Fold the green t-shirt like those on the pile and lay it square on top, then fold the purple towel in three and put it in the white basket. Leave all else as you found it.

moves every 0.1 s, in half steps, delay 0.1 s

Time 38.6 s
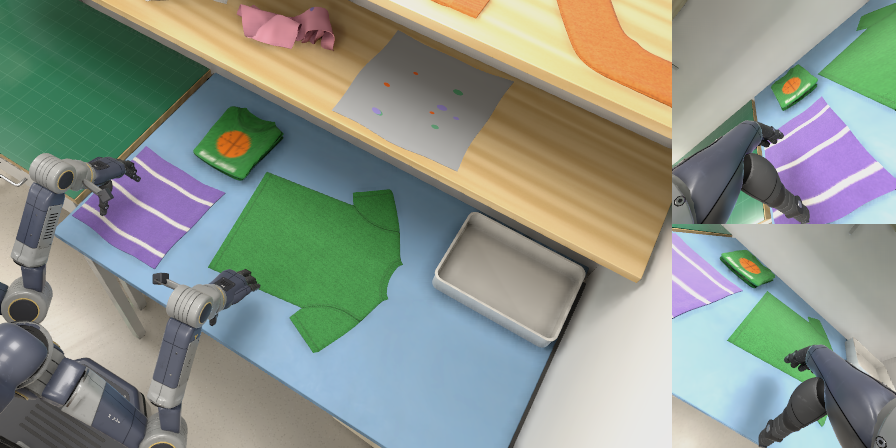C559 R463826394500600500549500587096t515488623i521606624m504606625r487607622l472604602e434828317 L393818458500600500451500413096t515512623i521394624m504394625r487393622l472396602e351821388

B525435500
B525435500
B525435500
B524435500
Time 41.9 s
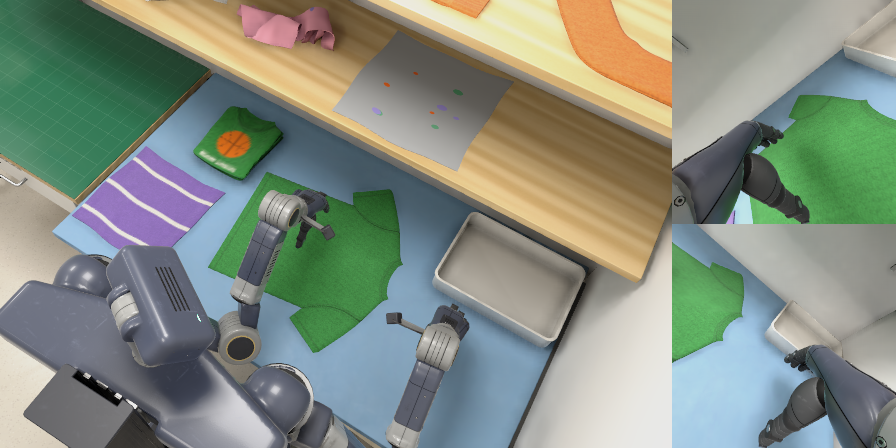C559 R576826376500600500549500587096t515488623i521606624m504606625r487607622l472604602e550827299 L506818441500600500451500413096t515512623i521394624m504394625r487393622l472396602e467820370

Re482492498 L496502498e489490494
R497500500e480490496 Le486490494
Re478488496 L497500500e485488495
Re475486496 Le485486495
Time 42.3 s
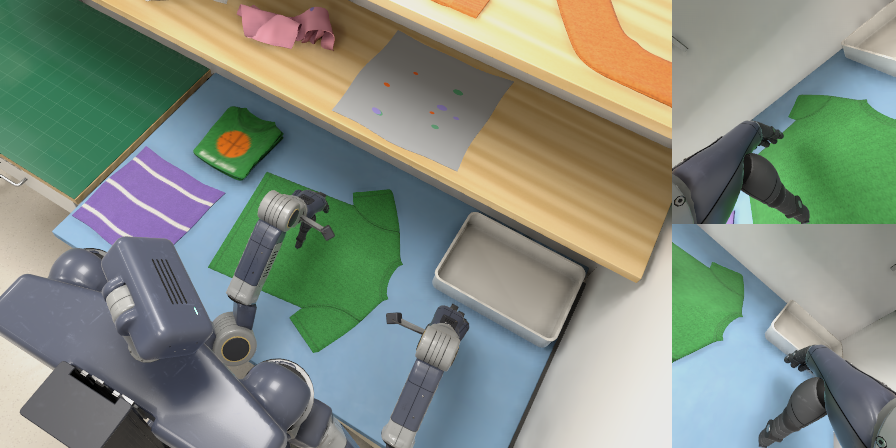C559 R576826376500600500549500587096t515488623i521606624m504606625r487607622l472604602e546825298 L506819440500600500451500413096t515512623i521394624m504394625r487393622l472396602e465818368

Re473486497 Le482484495
Re472486499 Le482484495
Re473484497 Le482482495
Re475482499 Le482482495
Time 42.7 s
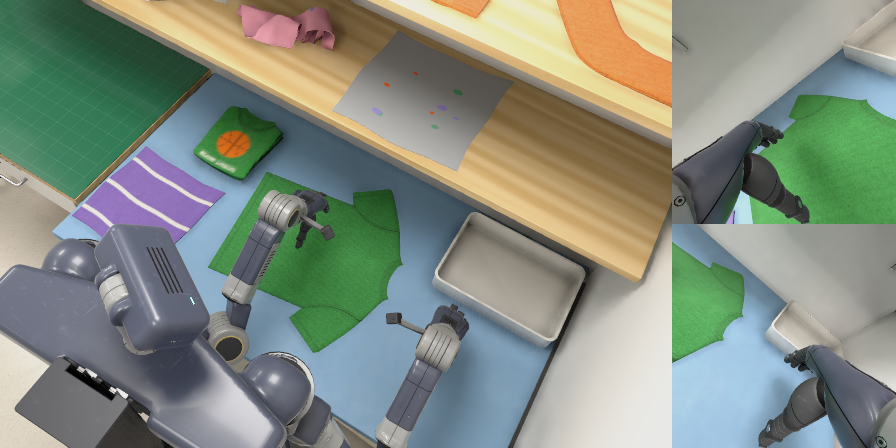C559 R576826376500600500549500587096t515488623i521606624m504606625r487607622l472604602e540822297 L506819440500600500451500413096t515512623i521394624m504394625r487393622l472396602e461815367

Re473482500 L497498500e482482495
R497498500e474482502 Le483482496
Re479484500 Le486484497
Re482486501 Le487486498
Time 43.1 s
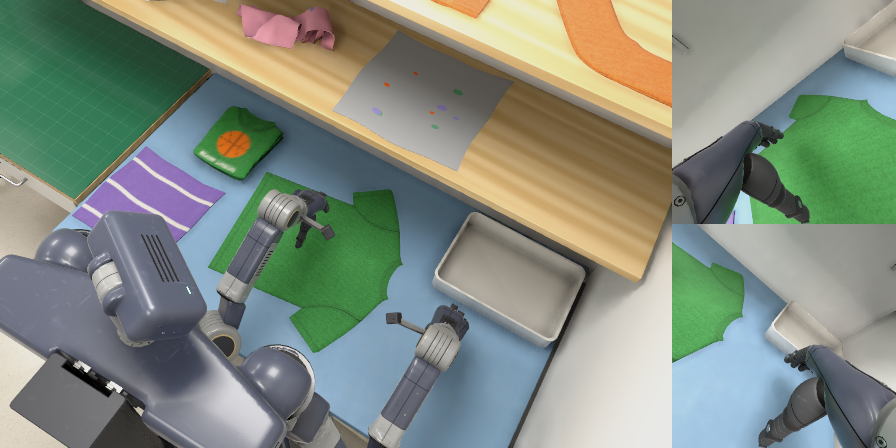C559 R576826376500600500549500587096t515488623i521606624m504606625r487607622l472604602e534818297 L506818441500600500451500413096t515512623i521394624m504394625r487393622l472396602e457811366

Re484488501 Le490488498
R497496500 L497498500
Re496494501 L497496500e497494500
hold
